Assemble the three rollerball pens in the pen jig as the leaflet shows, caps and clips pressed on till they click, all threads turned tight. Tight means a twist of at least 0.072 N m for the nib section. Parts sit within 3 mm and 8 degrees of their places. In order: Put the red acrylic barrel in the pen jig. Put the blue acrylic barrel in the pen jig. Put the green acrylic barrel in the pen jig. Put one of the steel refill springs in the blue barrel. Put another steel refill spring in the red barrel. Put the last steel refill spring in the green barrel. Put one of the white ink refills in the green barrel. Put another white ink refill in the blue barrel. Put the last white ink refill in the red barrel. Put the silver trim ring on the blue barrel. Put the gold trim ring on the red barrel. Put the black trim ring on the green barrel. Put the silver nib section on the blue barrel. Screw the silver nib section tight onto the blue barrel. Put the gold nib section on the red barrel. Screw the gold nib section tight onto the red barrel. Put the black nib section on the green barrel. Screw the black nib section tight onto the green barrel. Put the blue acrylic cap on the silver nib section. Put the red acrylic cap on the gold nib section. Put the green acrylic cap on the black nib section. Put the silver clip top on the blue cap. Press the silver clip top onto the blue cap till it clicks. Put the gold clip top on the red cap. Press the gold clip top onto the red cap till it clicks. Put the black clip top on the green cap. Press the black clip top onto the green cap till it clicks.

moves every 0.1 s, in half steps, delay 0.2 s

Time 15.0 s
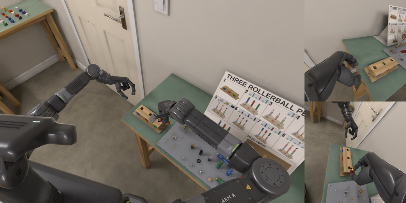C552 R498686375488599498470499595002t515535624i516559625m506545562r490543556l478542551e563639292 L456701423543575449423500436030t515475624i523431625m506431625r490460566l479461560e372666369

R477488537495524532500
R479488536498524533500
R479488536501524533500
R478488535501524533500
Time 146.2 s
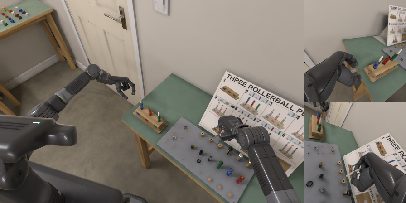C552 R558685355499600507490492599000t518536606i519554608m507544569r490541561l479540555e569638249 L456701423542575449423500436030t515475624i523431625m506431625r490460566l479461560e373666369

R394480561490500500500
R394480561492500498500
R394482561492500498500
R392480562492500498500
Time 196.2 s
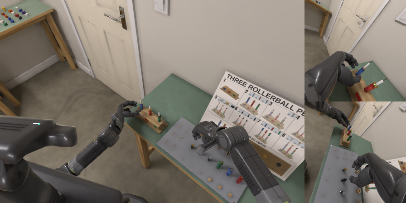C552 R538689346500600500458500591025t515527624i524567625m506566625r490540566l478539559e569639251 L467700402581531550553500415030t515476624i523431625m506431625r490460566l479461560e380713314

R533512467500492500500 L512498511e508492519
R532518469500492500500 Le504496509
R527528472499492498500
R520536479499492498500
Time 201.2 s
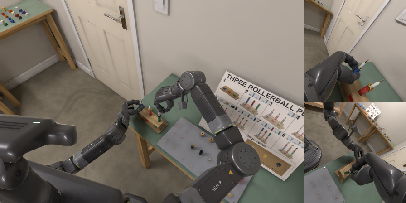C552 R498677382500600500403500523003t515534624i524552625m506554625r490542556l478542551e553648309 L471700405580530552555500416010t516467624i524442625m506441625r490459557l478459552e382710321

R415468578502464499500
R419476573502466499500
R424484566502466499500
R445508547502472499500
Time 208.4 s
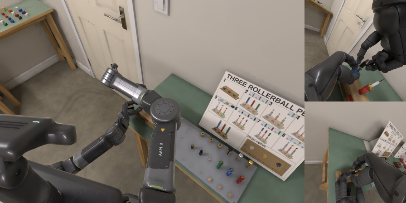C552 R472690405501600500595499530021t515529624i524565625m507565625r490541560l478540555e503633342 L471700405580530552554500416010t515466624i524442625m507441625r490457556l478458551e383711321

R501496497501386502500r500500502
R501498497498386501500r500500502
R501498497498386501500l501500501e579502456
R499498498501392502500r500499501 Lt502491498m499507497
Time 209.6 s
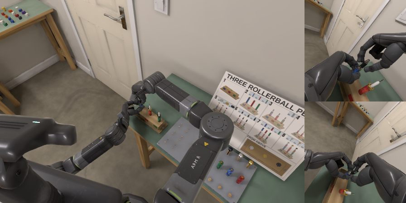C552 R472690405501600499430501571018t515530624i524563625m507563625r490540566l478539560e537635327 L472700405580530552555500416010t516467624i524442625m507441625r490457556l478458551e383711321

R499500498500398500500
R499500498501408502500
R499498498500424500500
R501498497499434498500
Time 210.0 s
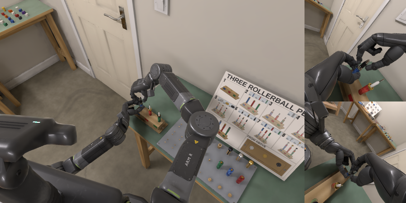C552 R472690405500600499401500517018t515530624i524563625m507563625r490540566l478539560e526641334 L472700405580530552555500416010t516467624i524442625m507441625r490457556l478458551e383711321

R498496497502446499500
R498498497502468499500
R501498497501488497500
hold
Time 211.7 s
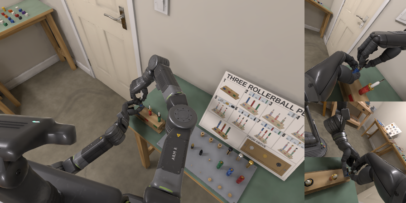C552 R472690405501600500401501487007t514533625i524556626m507553626r490540566l478539560e512640340 L471700405580530552555500416010t515467624i523442625m507441625r490457556l478458551e383711321

R499496498501600502500t503514496i499493498e584468452
R496496498501596502500i498492497m500495498r500500497l501500497
R498496497501588502500i498492497r500500497l501501497e540440473
R496496498501580502500m500497499
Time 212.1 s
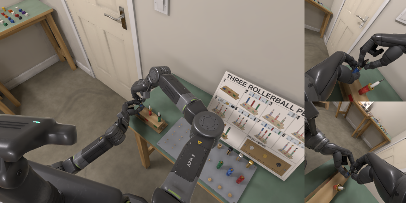C552 R472690405501600499412501547003t513536624i525556626m506553624r490540563l479539557e531638331 L471700405580530552555500416010t515466624i523442625m507441625r490457556l478458551e382711321

R499496498501580502500t504512496r500500497l500500498
R497498499501578502500i498492497r500501497l500500498e497472499
R497498499500584500500e490516510
R497498499500594500500t505512496r500501498l500501498
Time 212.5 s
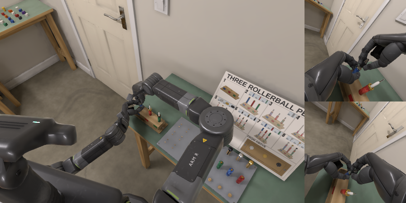C552 R472690405500600499449501586002t513536624i525556626m506552624r490540560l479540554e536627327 L471700405580530552555500416010t515466624i523442625m507441625r490457556l478458551e382711321

R497496499500606500500
R497496499501612497500
R497496499501614497500r500501499l500501499
R498496501501614497500
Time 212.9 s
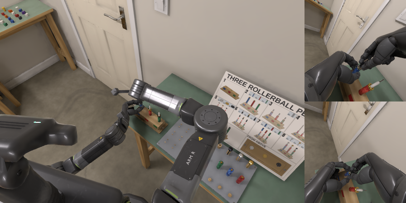C552 R472690405499600500509501600002t513536624i525556626m506553624r490541558l479541552e533629330 L471700405580530552555500416010t515466624i524442625m507441625r490457556l478458551e382711321

R500496500499614498500e401510543
R499496498499614498500i497491497r499501499
R499496498499614498500
R498498497499616498500
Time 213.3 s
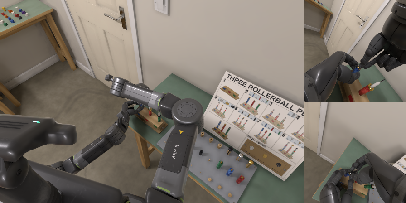C552 R472690405500600500574500567002t513536624i525556626m506553624r490542557l478541551e517630338 L471700405580530552555500416010t516466624i524441625m507441625r490457556l478458551e383711321

R499496496497608499500e389522518
R498498494497596499500
R499496496500584500500
R499498496500566500500t506513497r500501499
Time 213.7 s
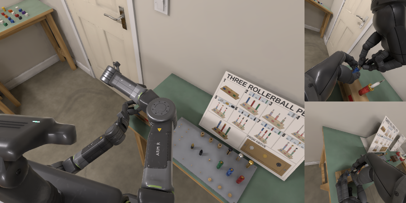C552 R472690406500600500600500501003t513536624i524556626m506553624r489542556l478541551e497634343 L471700405580530552555500416010t516465624i524441626m507440625r490457556l478458551e383711321

R500498493498538501500
hold
hold
Rt505509497i498492497m500499500
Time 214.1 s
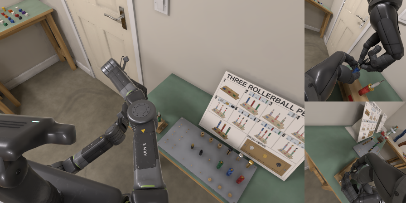C552 R472690406500600501594500465003t514536625i524556626m506553624r490543556l478541551e482637343 L471700405580530552555500416010t516465624i524441626m507440625r490457556l478458551e383711321

hold
R501498497i498491497 Lt501492498i499506498m499509496
R501498497500498500500t502505498i499495498m500499499
R501498497500496500500t500501500i500499500m500500499
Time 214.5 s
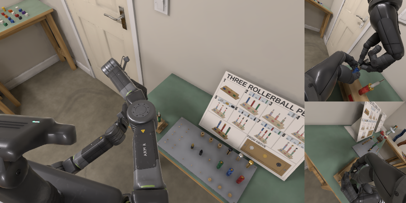C552 R472690405500600500594500465003t514536625i524557626m506553625r490543556l478541551e481637343 L471700405580530552555500416010t516466624i524441626m507440625r490457556l478458551e383711321

R502498496500492500500t500499500i500501500m500501500
R501496497500490500500t500499500i500502500m500502500
R502496499500476500500t500498500i499502500m500502500
R502498499500448500500t500497500i499503500m500503500e565486499
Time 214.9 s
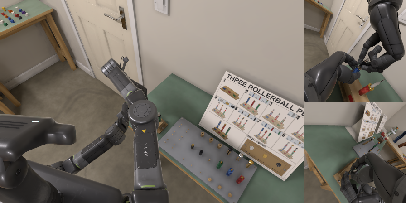C552 R472690405500600500595500469006t514535625i525558627m506554625r490543556l478541551e482637343 L471700405580530552555500416010t516466624i524441625m506441625r490457556l478458551e383711321

R503498498500422500500t501494500i500507499m500509500r500499502l500499502
R502496496501404502500t501496500i500505499m500510501r500498506l500499503
R502498496499396503500i500503499m500509500r500499504l501497504
R501498497498388501500t501500500m500502501r501497504l501499505e603472478
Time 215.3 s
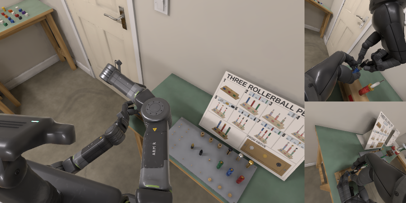C552 R472690405501600500600499505016t514531625i524563626m506560625r490542557l478541552e493634343 L471700405580530552555500416010t516467624i524442625m506441625r490457556l478458551e383710321

R501498497500388500500i500499500m500499500r500498504
R499496496500388500500l500500503
R499498496499388503500r500500502 Lt500490497i499504499m499507497
R501498497499386503500m500499500r500500502l500500502e589494456
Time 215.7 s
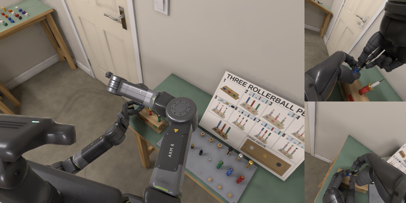C552 R472690405501600500571500570019t515530625i524564625m506565626r490539563l479539557e513630339 L471700405580530552555500416010t516467624i524442625m506441625r490457556l478458551e382710321

R500498500501388502500r500501502
R500496500501394502500
R499496498501402502500e544506472
R500496500499408503500
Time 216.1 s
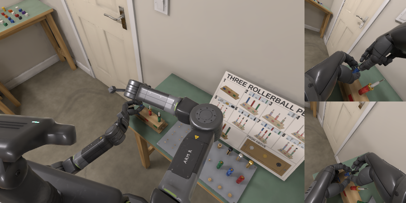C552 R472690405501600500504500600018t515530625i524564625m506563625r490540565l478539559e530629332 L471700405580530552555500416010t515467624i523442625m506441625r490457556l478458551e382710321

R501496502499414503500
R501496502499418503500
R500498500501418502500
R499498498501416502500e479560512
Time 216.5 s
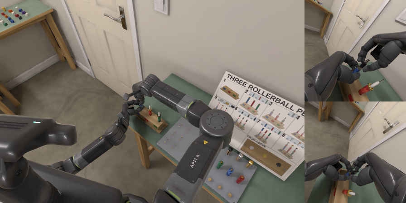C552 R472690405501600499447501585018t515530625i524564625m506563625r490540566l478539560e537631327 L471700405580530552555500416010t515467624i523442625m506441625r490457556l478458551e383711321

R499498498500410500500e459568521
R501500497500402500500
R499500498500396500500
R497498499500404500500
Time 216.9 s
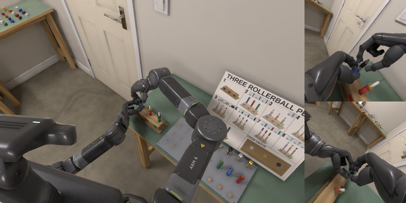C552 R472690405500600499410500543018t515530625i524564625m506563625r490540566l478539560e533641329 L471700405580530552555500416010t515466624i523442625m506441625r490457556l478458551e383711321

R497498499500420500500
R499498498502432499500
R501498497502452499500
hold
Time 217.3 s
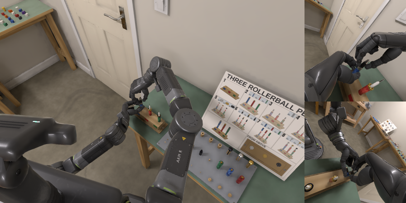C552 R472690405499600499401499484018t515530625i524564625m506563625r490540566l478539560e516643338 L471700405580530552555500416010t515467624i523442625m506441625r490457556l478458551e383711321

R503498498501494497500
R502498496 L501498497
hold
Lt499491497i499505498m500507497
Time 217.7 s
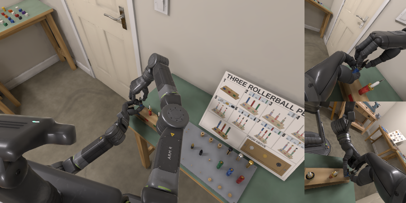C552 R472690405500600500405500469018t515530625i524564625m506563625r490540566l478539560e505641341 L471700405580530552555500416010t515466624i523442625m506441625r490457556l478458551e383711321

hold
Rt500505500i500495500m500495500
R501498497500504500500t500506500
R501496497500506500500t500506500i500494500m500495500
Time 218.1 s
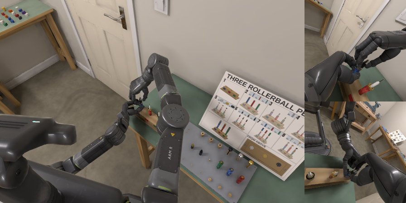C552 R472690405500600500405500469018t515530625i524564626m506563625r490540566l478539560e506641341 L471700405580530552555500416010t515467624i523443625m506441625r490457556l478458551e382711321

R501498497500508500500t500506500i500494500m500495500
R499498498500508500500t500500499i500494500m500495500
R499498498500512500500t500500499i499499499m500495499
R499498498500524500500t500503499i499498499m500497500
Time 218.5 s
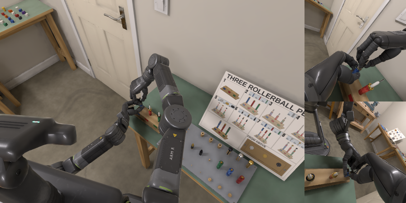C552 R472690405500600500404500473007t515535625i524558626m506557626r490540566l478539560e507641341 L471700405580530552555500416010t515467624i523443625m506441625r490457556l478458551e382711321

R502498499502552499500t501510498i499496499m500499499l501500499e582514471
R502498499502578499500t501514497i499493498m500498498r500500497l501500497
R502498496501594502500t502512497
R499498496501600502500t502509497i498492497r500500497e590496451
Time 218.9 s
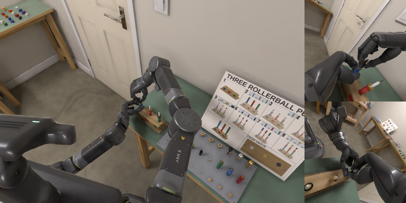C552 R472690405501600500400501496004t514536625i524557626m506553625r490540566l479539559e515643338 L471700405580530552555500416010t515467624i523442625m506441625r490457556l478458551e382711321

R498496497501598502500t503509497m500497499r500500497l501500498
R496496498501592502500t504511497l501500498
R497496499501588502500t504512496i498492497m500496498r500500497l500500498
R497496499501588502500t504513496r500500497l500500498
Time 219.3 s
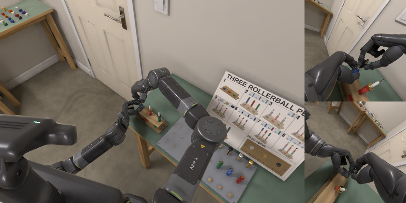C552 R472690405501600500418501557003t513536624i524556626m506553624r490540562l479539556e533643329 L471700405580530552555500416010t515466624i523442625m506441625r490457556l478458551e382711321

R497496499501590502500l500500498
R497496499501596502500r500501497l500501498
R497496499500602500500
R497496499499608498500
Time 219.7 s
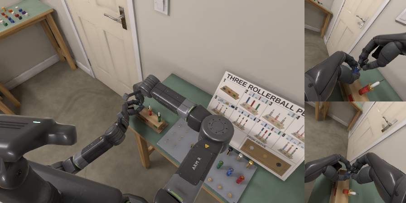C552 R472690405500600500463500593002t513536625i525556626m506552624r490540559l479540553e537637327 L471700405580530552555500416010t515466624i523442625m506441625r490457556l478458551e382711321

R497496499499610498500t505513496r500501499l500501499
R498496501502614499500
R498496501501614497500e408504546
R500496500499614498500i498492497r499501499l500501499
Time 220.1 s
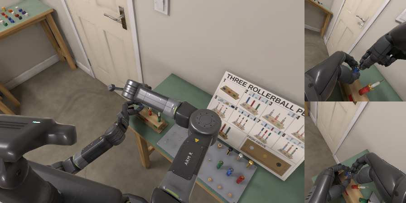C552 R472690405499600499532501595003t514536625i525556626m506552624r490541557l478541552e530636332 L471700405580530552555500416010t515466624i523442625m506441625r490457556l478458551e382711321

R499496498499614498500
R501496497499616498500e386510532
R499496496499616498500e382500525
R499496496497606499500e386492518
